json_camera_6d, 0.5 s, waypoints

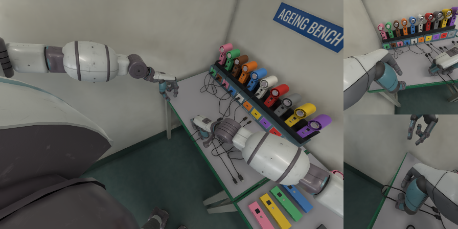R 146 97 837, -4 50 87, -48 -77 43, 10, tips 24 37 132, 26 81 135, 9 54 93. L -1 -99 811, 24 74 63, -77 54 -34, 12, tips 21 -35 153, 23 -81 155, 9 -54 92. Base. Camera 744, 0 -57 -82
{"right": {"position": [0.146, 0.097, 0.837], "rotation": [-0.879, 0.395, -0.266, -0.475, -0.771, 0.425], "gripper": 0.010, "thumb": [0.024, 0.037, 0.132], "index": [0.026, 0.081, 0.135], "middle": [0.009, 0.054, 0.093]}, "left": {"position": [-0.001, -0.099, 0.811], "rotation": [0.594, 0.403, -0.696, -0.769, 0.539, -0.344], "gripper": 0.012, "thumb": [0.021, -0.035, 0.153], "index": [0.023, -0.081, 0.155], "middle": [0.009, -0.054, 0.092]}, "base": [0.000, 0.000, 0.000]}

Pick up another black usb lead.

{"right": {"position": [0.146, 0.099, 0.841], "rotation": [-0.886, 0.382, -0.263, -0.462, -0.777, 0.428], "gripper": 0.002, "thumb": [0.024, 0.041, 0.133], "index": [0.026, 0.072, 0.135], "middle": [0.009, 0.054, 0.092]}, "left": {"position": [-0.001, -0.100, 0.812], "rotation": [0.595, 0.403, -0.696, -0.769, 0.538, -0.346], "gripper": 0.013, "thumb": [0.021, -0.035, 0.153], "index": [0.023, -0.081, 0.154], "middle": [0.008, -0.055, 0.092]}, "base": [0.000, 0.000, 0.000]}
